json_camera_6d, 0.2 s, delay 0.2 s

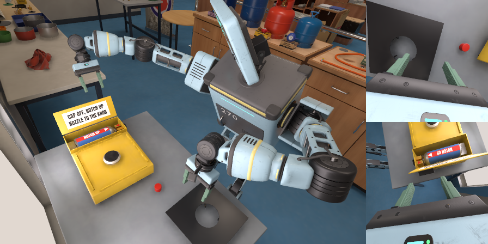R -430 -167 1008, 29 93 22, -80 36 -49, 67. L 43 244 761, -22 82 54, -69 -52 51, 86. Base. Camera 792, 8 -75 -66
{"right": {"position": [-0.430, -0.167, 1.008], "rotation": [0.534, 0.032, -0.845, -0.796, 0.357, -0.489], "gripper": 0.067}, "left": {"position": [0.043, 0.244, 0.761], "rotation": [-0.693, 0.258, -0.673, -0.688, -0.517, 0.510], "gripper": 0.086}, "base": [0.000, 0.000, 0.000]}

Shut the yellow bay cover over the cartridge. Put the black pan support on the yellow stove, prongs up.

{"right": {"position": [-0.425, -0.155, 1.010], "rotation": [0.538, 0.033, -0.842, -0.794, 0.357, -0.493], "gripper": 0.067}, "left": {"position": [0.040, 0.259, 0.773], "rotation": [-0.694, 0.256, -0.672, -0.686, -0.518, 0.511], "gripper": 0.086}, "base": [0.000, 0.000, 0.000]}
